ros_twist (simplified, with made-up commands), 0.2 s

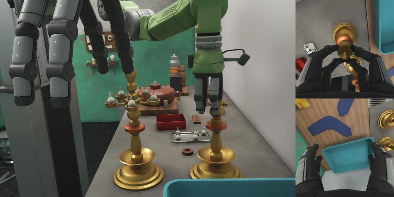R 385 -513 342, 0 0 -100, 0 100 0, 126, tips 18 -74 147, 18 74 147, -18 74 147, -18 -74 147. L 481 -126 181, 1 0 -100, -7 -100 0, 23, tips 19 19 145, 18 -20 145, -18 -4 145, -18 4 145. Base. Camera 540 -766 391, -31 91 -27, 95 31 -6

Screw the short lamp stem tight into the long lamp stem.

right_twist: {linear: {x: 0.000, y: 0.000, z: 0.000}, angular: {x: 0.00, y: 0.00, z: 0.00}}
right_gripper: {position: 0.126}
right_thumb: {thumb_x: 0.000, thumb_y: 0.000, thumb_z: 0.000}
right_index: {index_x: 0.000, index_y: 0.000, index_z: 0.000}
right_middle: {middle_x: 0.000, middle_y: 0.000, middle_z: 0.000}
right_ring: {ring_x: 0.000, ring_y: 0.000, ring_z: 0.000}
left_twist: {linear: {x: -0.006, y: 0.009, z: -0.015}, angular: {x: 0.00, y: 0.05, z: -0.13}}
left_gripper: {position: 0.009}
left_thumb: {thumb_x: 0.000, thumb_y: 0.000, thumb_z: 0.000}
left_index: {index_x: 0.000, index_y: 0.000, index_z: 0.000}
left_middle: {middle_x: 0.000, middle_y: 0.000, middle_z: 0.000}
left_ring: {ring_x: 0.000, ring_y: 0.000, ring_z: 0.000}
cmd_vel: {linear: {x: 0.000, y: 0.000}, angular: {z: 0.00}}
